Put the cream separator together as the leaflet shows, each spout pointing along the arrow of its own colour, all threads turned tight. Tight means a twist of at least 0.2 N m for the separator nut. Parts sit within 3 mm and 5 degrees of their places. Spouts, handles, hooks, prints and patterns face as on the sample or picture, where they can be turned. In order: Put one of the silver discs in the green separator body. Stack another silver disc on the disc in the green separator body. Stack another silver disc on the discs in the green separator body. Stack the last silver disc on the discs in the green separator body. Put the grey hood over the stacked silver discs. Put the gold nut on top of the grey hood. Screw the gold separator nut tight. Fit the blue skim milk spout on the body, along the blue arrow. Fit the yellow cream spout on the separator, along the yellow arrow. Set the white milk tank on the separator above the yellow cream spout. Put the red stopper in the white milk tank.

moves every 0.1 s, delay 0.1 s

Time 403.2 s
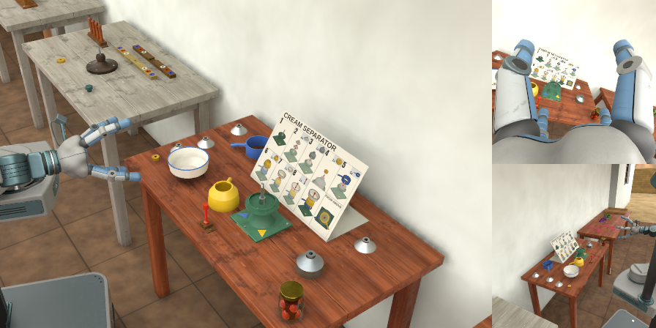C536 R423700550588507547542533415161t500407658i593500658m500593658r407500658e328652535

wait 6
B500500498
B500500492
B500500483
B500500473
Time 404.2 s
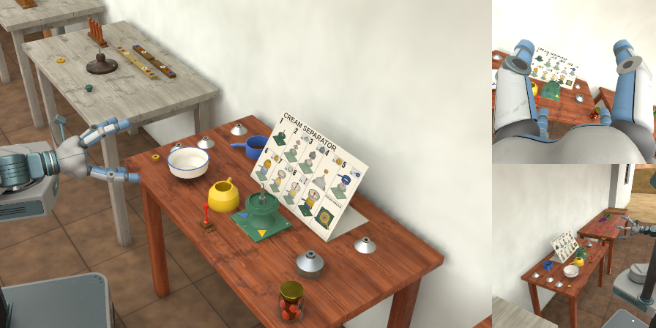C536 R422700548589507545541533415161t500407658i593500658m500593658r407500658e327652535

B500500464
B500500456
R499500499 B500500449
B500500442
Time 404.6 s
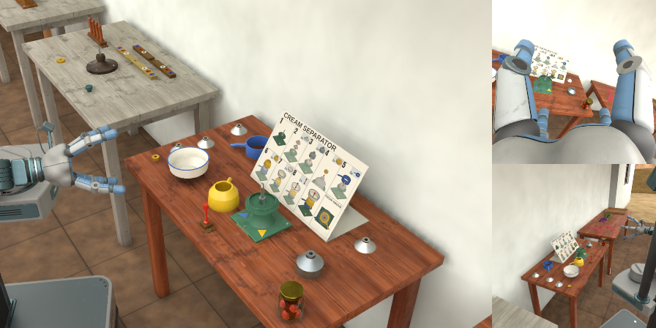C536 R417700536594507535531533411161t500407658i593500658m500593658r407500658e322652533

B500500436
B500500430
B500500426
B500500423
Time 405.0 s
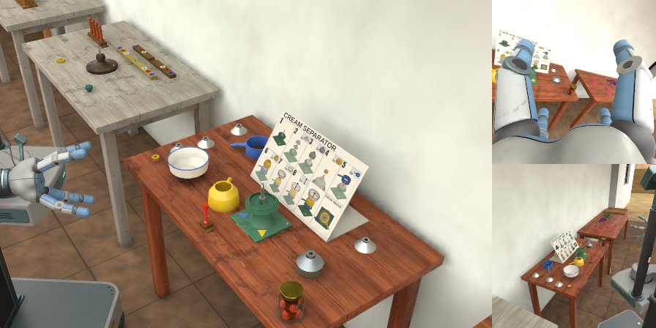C536 R404700516599507515512533406161t500407658i593500658m500593658r407500658e311652532

B500500421
R500500500 B500500419
B500500419
B500500421
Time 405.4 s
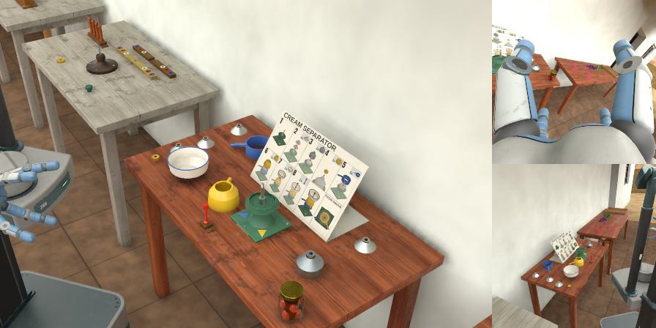C536 R384700496599507491489533406161t500407658i593500658m500593658r407500658e298652534

B500500423
B500500426
B500500430
B500500436
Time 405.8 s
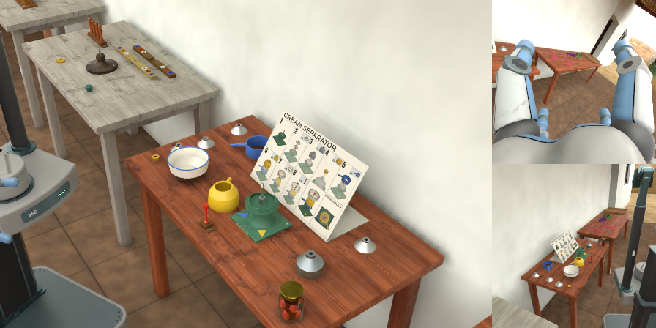C536 R361700481595507468468533411161t500407658i593500658m500593658r407500658e286652539

B500500443
B500500450
B500500457
R501500500 B500500465
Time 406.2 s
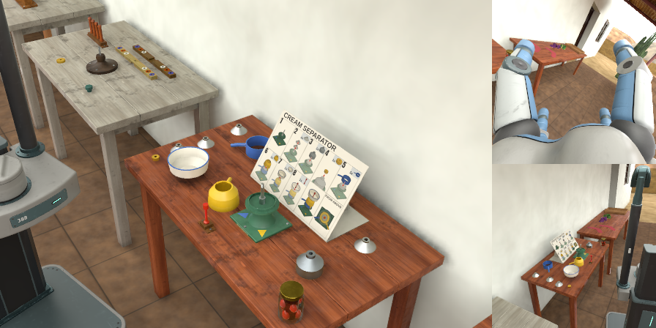C536 R342700475588507453453533418161t500407658i593500658m500593658r407500658e278652545

B500500474
B500500484
R501500500 B500500493
B502500503
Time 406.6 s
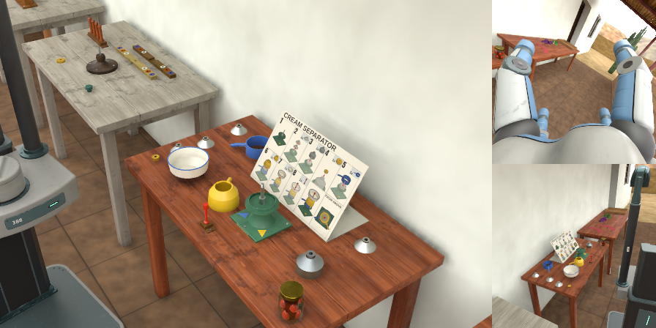C536 R334700473584507447447533422161t500407658i593500658m500593658r407500658e274652548

B505500512
B510500522
R501500500 B514500532
B518501540
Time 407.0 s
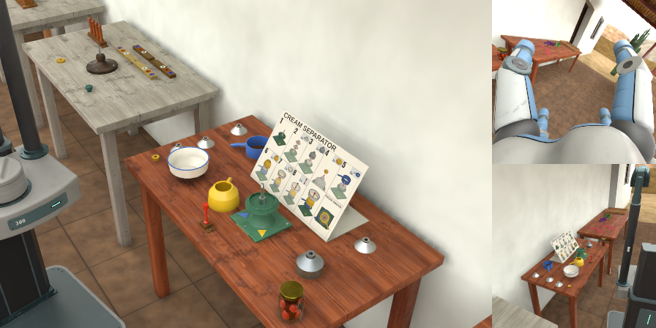C536 R341700472586507450451533419161t500407658i593500658m500593658r407500658e277652545

B522501548
R502500499 B526501554
R502500499 B529502561
B531502567
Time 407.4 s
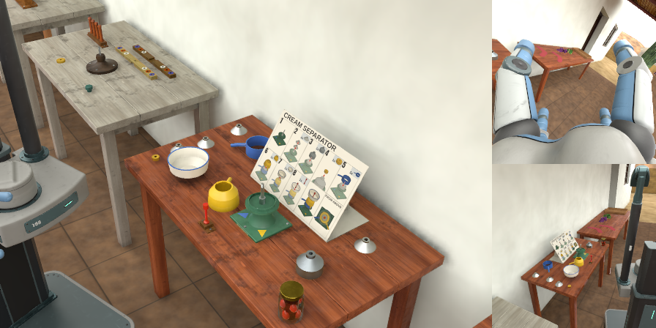C536 R367700471593507464464533413161t500407658i593500658m500593658r407500658e291652534

B533502571
R500500501 B535503574
B537503578
B538503578
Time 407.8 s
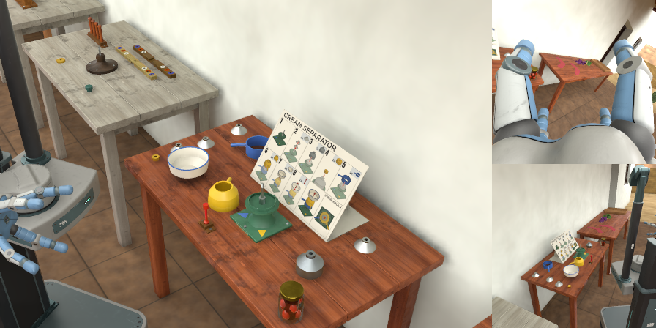C536 R403700477599507486485533407161t500407658i593500658m500593658r407500658e314652522

B537503577
B537503578
B536503576
B535503573
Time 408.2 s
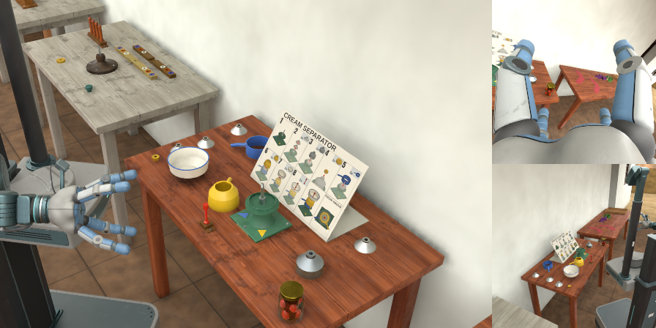C536 R440700492599507510507533406161t500407658i593500658m500593658r407500658e343652514

B533503569
B531502563
B528502557
B524502551
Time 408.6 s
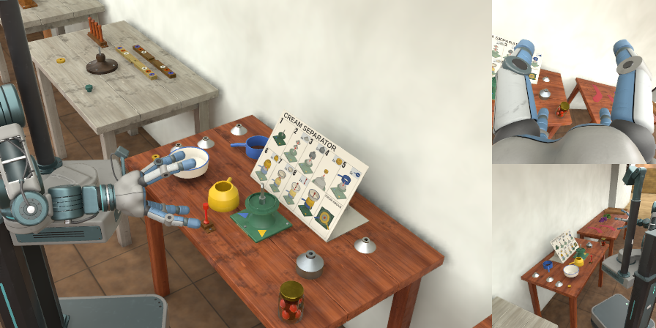C536 R469700511595507531527533410161t500407658i593500658m500593658r407500658e370652513

B521502544
B517501535
R500500499 B513501527
B508501519
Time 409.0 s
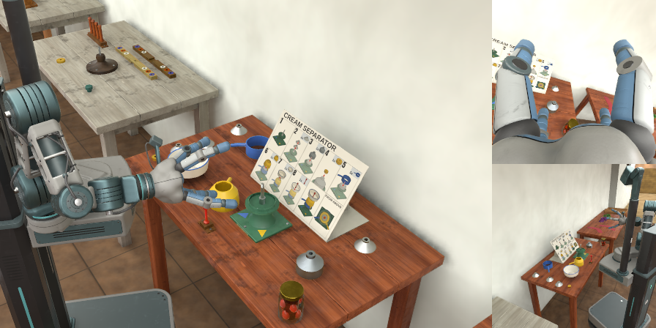C536 R484700526590507543538533414161t500407658i593500658m500593658r407500658e387652515

B504501511
R499499499
hold
R499500500
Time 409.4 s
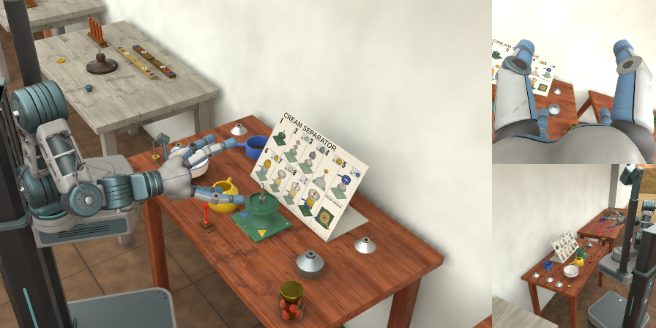C536 R486700529589507545540533415161t500407658i593500658m500593658r407500658e391652516

hold
hold
hold
Rt500501500i499500500m500499500r501500500 B500500500
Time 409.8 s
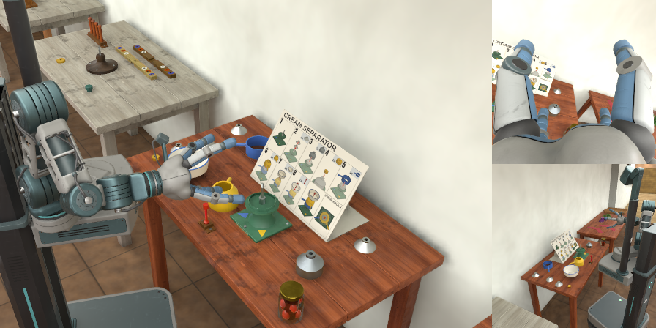C536 R486700529589507545540533415161t500407658i593500658m500593658r407500658e391652516

Rt500508501i498500500m500498500r502500500
Rt500530507i488500504m500481506r519500506
Rt500535506i487500504m500481506r519500506
Rt500535503i487500503m500481505r519500505
Rt500533498i492500501m500480503r520500503
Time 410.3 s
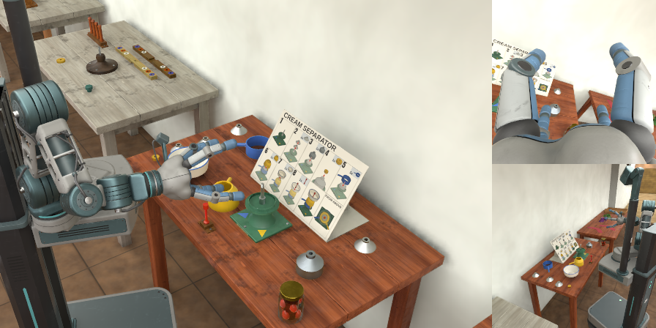C536 R486700529589507545541533415130t500432663i585500660m500581662r420500662e391652516

Rt500526495i493500500m500480502r520500502
Rt500520494i493500500m500480501r520500501
Ri493500500m500480500r520500500
Ri492500500m500480499r520500499
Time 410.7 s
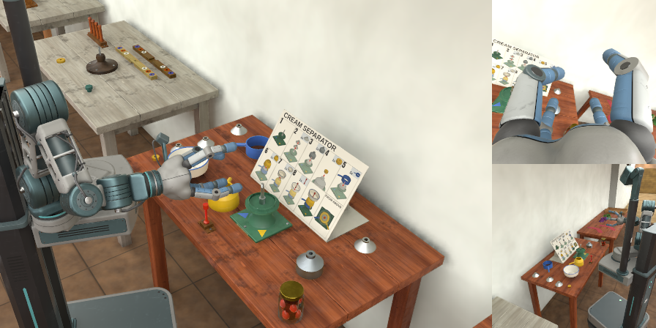C536 R486700529589507545540533415072t500467659i574500661m500558665r442500665e391652516

Ri492500500m500484498r519500498
Ri493500499m500488497r519500496
Ri493500499m500492497r519500495
Ri494500499m500493497r519500494
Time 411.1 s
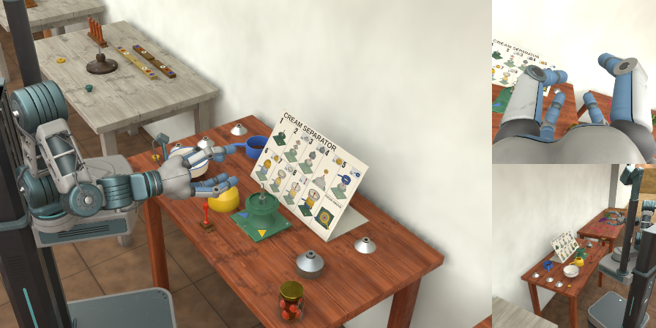C536 R486700529589507545540533415048t500472657i566500661m500538663r465500663e391652516

R502502500i494500499m500493497r518500493
R509506499498498502500i494500498m500493496r517500492
R518513498496496504500i494500498m500494497r517500491
R528521497495495505500i494500498r516500490
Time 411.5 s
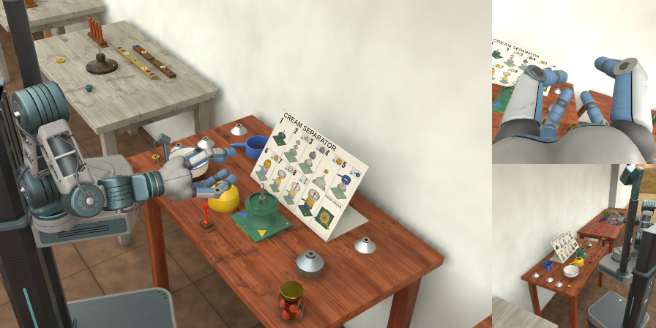C536 R487701529588508546541532415039t500472657i558500660m500530660r486500656e392652515

R537527498494493506500i495500498r515500489
R545534499492492508500i497500499r515500489
R553540501490492509500r514500488
R560545504488491510500r513500487
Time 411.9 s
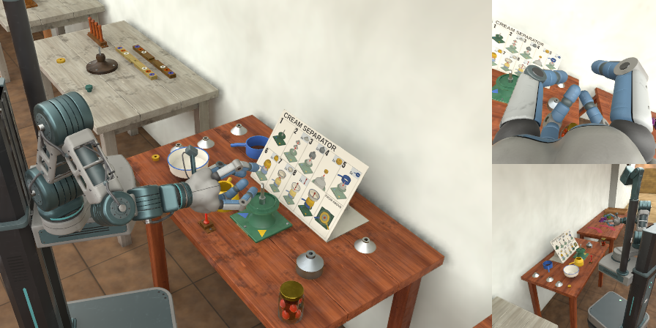C536 R502713529582520553547529417036t500472657i552500657m500526658r505500644e408656509

R566550508487491510500r512500487
R571553512486492510500r510500488
R573554518485493510500r507500489
R573554524485494510500r504500492
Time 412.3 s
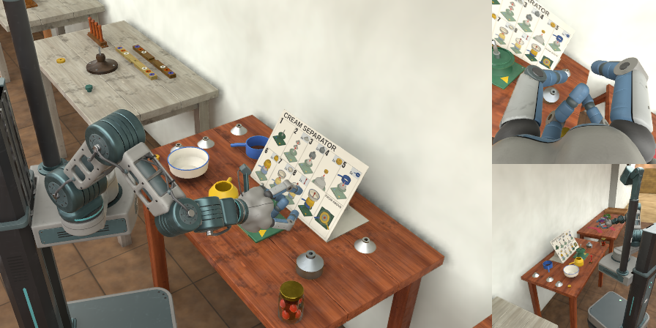C536 R529734532570541559555521419036t500472657i552500657m500526658r519500629e435665506

R571553529485495509500r502500493
R566551534486496508500r501500493
R560547537487497507500r501500494
R554542539487498506500r501500493
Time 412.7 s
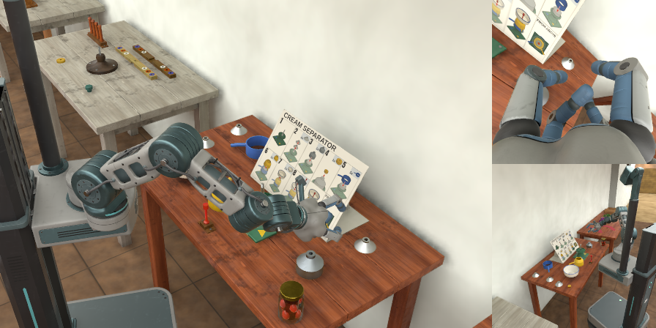C536 R558757544557562554561512422036t500472657i552500657m500526658r523500620e465679516

R546537540488499504500r501500493
R538532539490499503500r501500493
R530526534492500503500r500500493
R522520527494501502500r500500494
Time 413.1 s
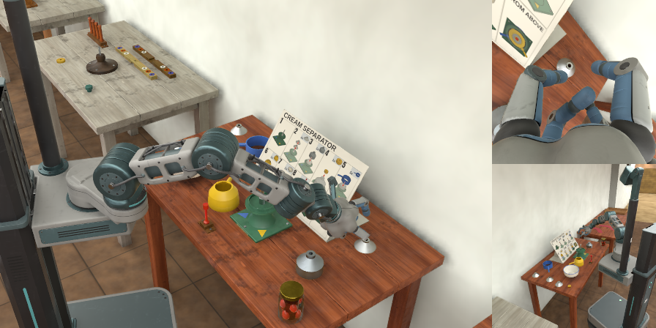C536 R577774561550574545563504423036t500472657i552500657m500526658r524500611e484692532

R515514521495501501500r500500494
R509508513r499500494
R504503506r499500494
Rr499500494
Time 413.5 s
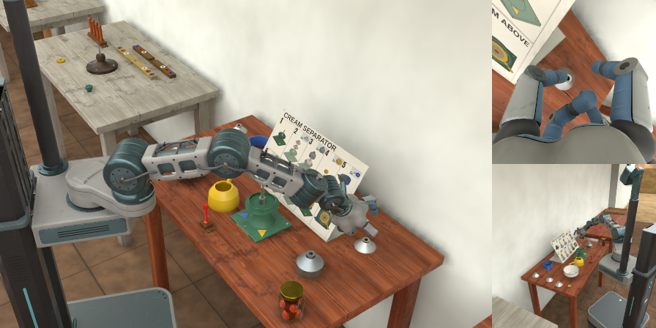C536 R584781570549578540563500422036t500472657i552500657m500526658r524500604e490698542

hold
hold
R501504501
R502510501
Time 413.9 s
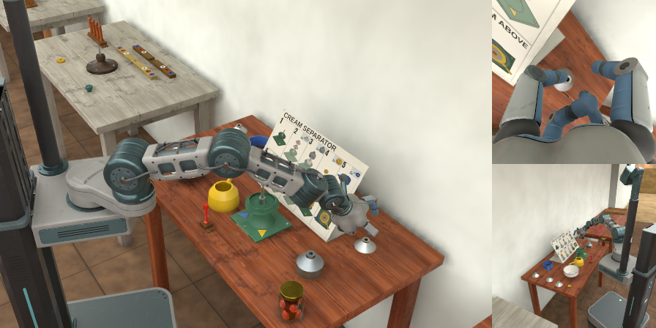C536 R585781570549578540563500422036t500472657i552500657m500526658r523500599e490698542

R505518503500499500500
R506523503
R506524504
R506521504
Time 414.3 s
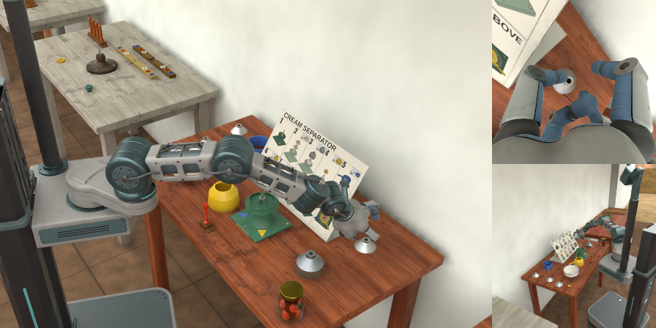C536 R586787571548578540563500423036t500472657i552500657m500526658r523500598e492705544

R505517504
R504514503
R503510502
R502507502
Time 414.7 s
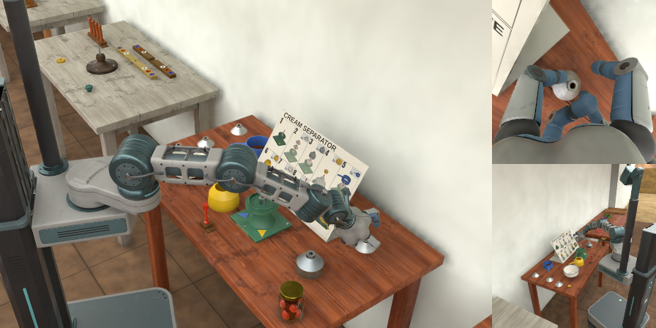C536 R588795573548578540564500423036t500472657i552500657m500526658r523500598e494713546

hold
hold
hold
hold
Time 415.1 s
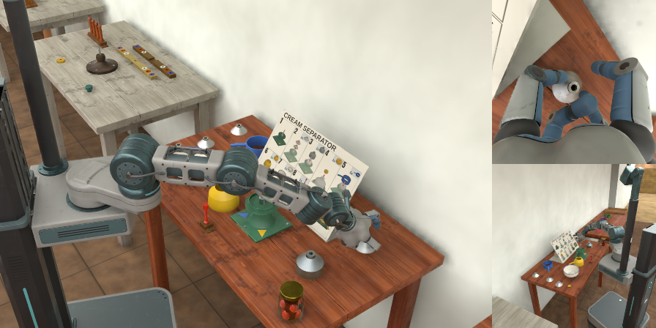C536 R589797574549578540563500423036t500472657i552500657m500526658r523500598e494715546

Rt500510500m500492500
hold
Rm500492500
Rt500505500m500493499
R500501500t500506499m500490498
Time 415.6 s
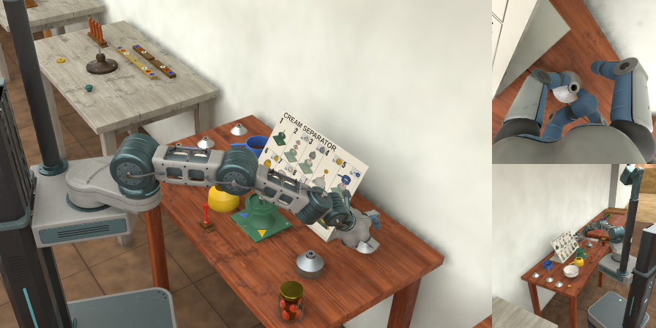C536 R589797574549578540563500423023t500480658i552500657m500521658r523500598e494714546

Rt500508498m500489498
R500501500t500509497m500488497
Rt500510496m500485494
Rt500511494m500484492
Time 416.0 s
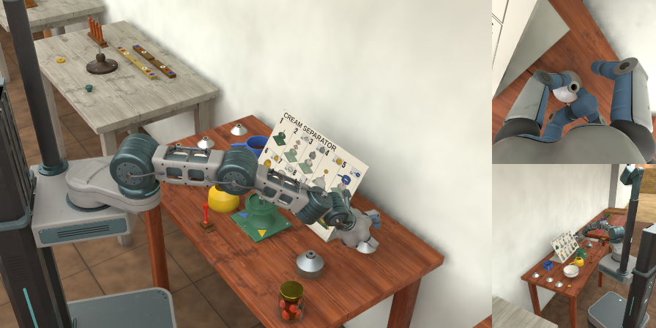C536 R589797574549577540563500423020t500481659i552500657m500520660r523500598e494714546

Rt500511493m500485493
hold
hold
R499497500
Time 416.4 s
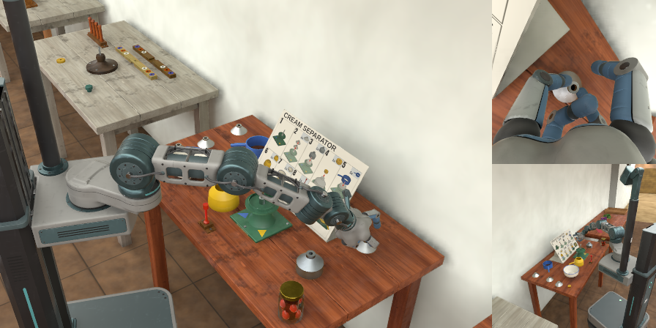C536 R589796574549577540563500423018t500482657i552500657m500519660r523500598e494714546

R499491500
R500480500
R500469501
R498461501
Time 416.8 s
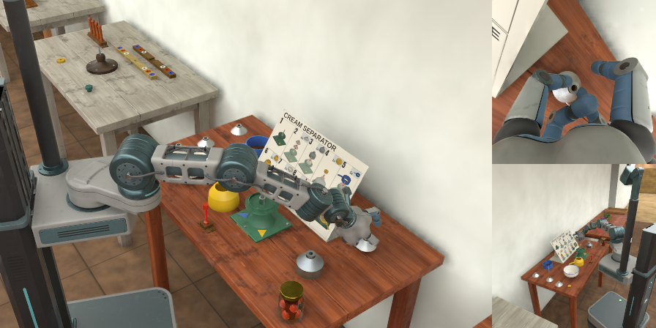C536 R589793573549578540563500423017t500483656i552500657m500519660r523500598e494711546

R494458503
R487458505
R481460508
R475464509e478461499
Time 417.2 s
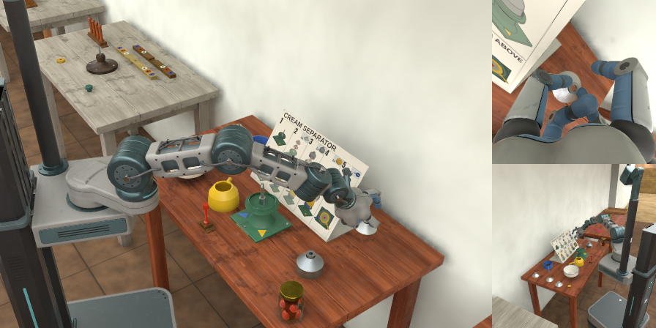C536 R586776575549577540563500423017t500483656i552500657m500519660r523500598e490695546

R471469511e474463500
R467473512e471464501
R465475513
R463478514
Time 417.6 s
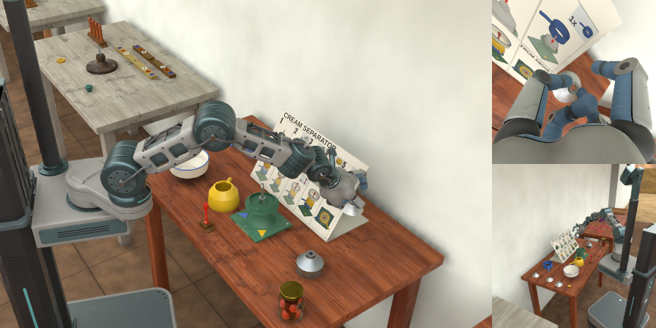C536 R574762579549577540563500422017t500483656i552500657m500519660r523500598e480679546

R462481514
R461484515
R461486515
R460487515
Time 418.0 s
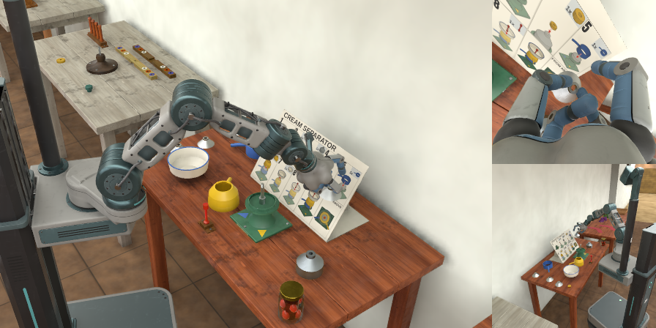C536 R558753584549577540563500422017t500483656i552500657m500519660r523500598e466666547

R460489515
R459492515
R459494515
R458497516
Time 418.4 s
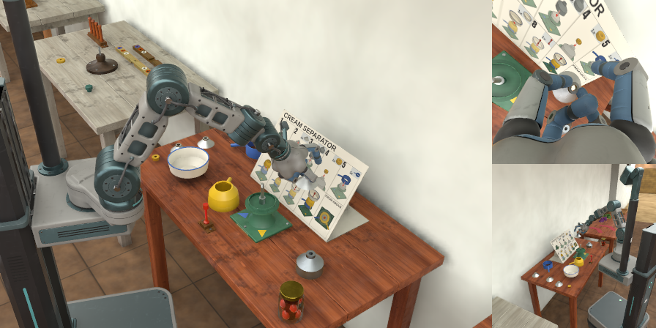C536 R541749591549577540563500423017t500483656i552500657m500519660r523500598e453657548

R458499516
R459503515
R460508515
R465515513
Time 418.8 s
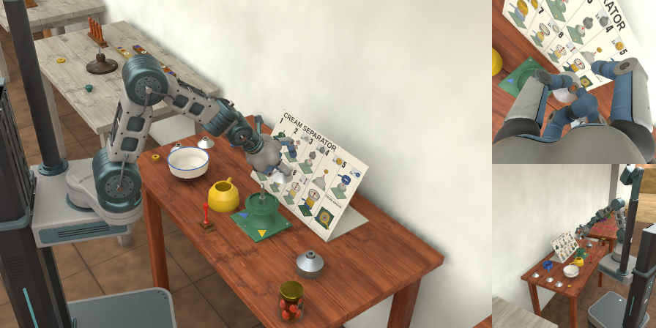C536 R523748597549577540563500423017t500483656i552500657m500519660r523500598e440652549

R473519510
R485518506
R493514503499500501500e504505503
R498507501e502504501
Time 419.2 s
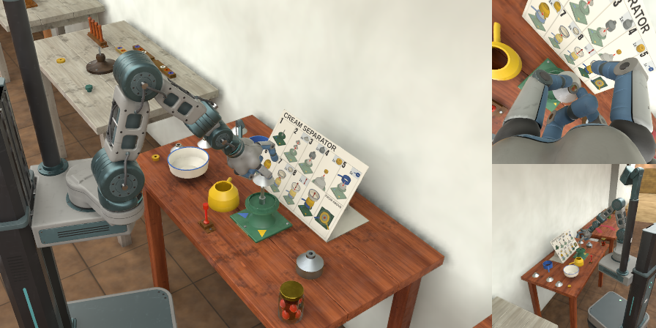C536 R511755601549577540563500423017t500483656i552500657m500519660r523500598e438651551

hold
hold
R500500500
hold
